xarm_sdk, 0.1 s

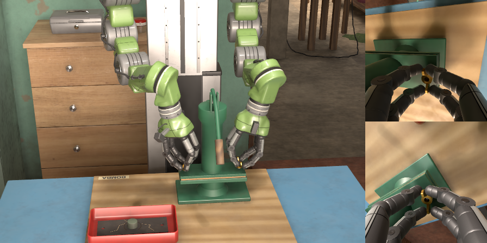R 478 -24 111, 0 23 -97, -51 -84 -19, 3, tips 19 -13 148, 18 6 147, -18 14 146, -18 -6 147. L 474 129 111, 0 -27 -96, 4 96 -27, 3, tips 18 6 147, 18 -13 147, -18 -8 147, -18 12 147. Base. Camera 1903 -98 864, -91 4 -40, 5 100 -1
right.set_servo_cartesian([478.0, -24.1, 111.0, -168.7, 6.9, -30.2])
right.set_gripper_position(20)
right.move_thumb(18.7, -12.5, 147.7)
right.move_index(18.4, 6.5, 146.8)
right.move_middle(-18.4, 14.2, 146.4)
right.move_ring(-18.4, -6.3, 146.7)
left.set_servo_cartesian([474.1, 129.0, 110.9, -164.6, 0.8, 177.8])
left.set_gripper_position(19)
left.move_thumb(18.4, 5.8, 146.9)
left.move_index(18.4, -13.0, 147.0)
left.move_middle(-18.4, -7.9, 146.5)
left.move_ring(-18.4, 12.4, 147.3)
base.move(0.0, 0.0, 0.0)

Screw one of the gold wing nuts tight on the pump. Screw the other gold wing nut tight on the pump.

right.set_servo_cartesian([478.5, -23.5, 111.2, -175.6, 8.6, -60.6])
right.set_gripper_position(0)
right.move_thumb(18.8, 0.5, 142.7)
right.move_index(18.4, -4.5, 140.8)
right.move_middle(-18.4, 0.2, 141.4)
right.move_ring(-18.4, 4.7, 140.7)
left.set_servo_cartesian([474.9, 128.5, 111.1, -168.7, 7.2, 148.5])
left.set_gripper_position(0)
left.move_thumb(18.4, 3.8, 145.9)
left.move_index(18.4, -9.0, 145.0)
left.move_middle(-18.4, -5.9, 145.5)
left.move_ring(-18.4, 7.4, 145.3)
base.move(0.1, 0.0, 0.0)
